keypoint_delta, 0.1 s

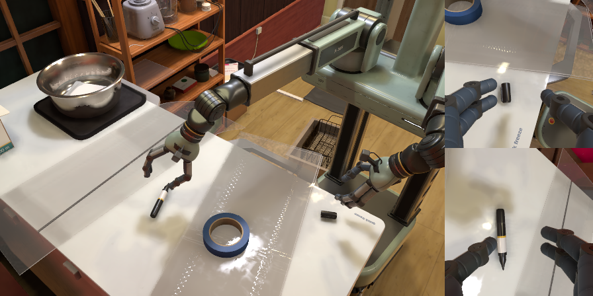R -165 750 698, -55 81 -21, -83 -51 23, 55, tips 0 -36 146, 12 35 147, -12 35 147. L 315 749 657, -57 78 25, 33 -6 94, 54, tips 0 36 145, 12 -35 146, -12 -35 146. Camera 1706, 0 68 74, 100 0 0

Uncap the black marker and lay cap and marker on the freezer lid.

R500496501497498501504502499t500500500i500500500m500500500 L500500500501500504498500496t500500500i500500500m500500500
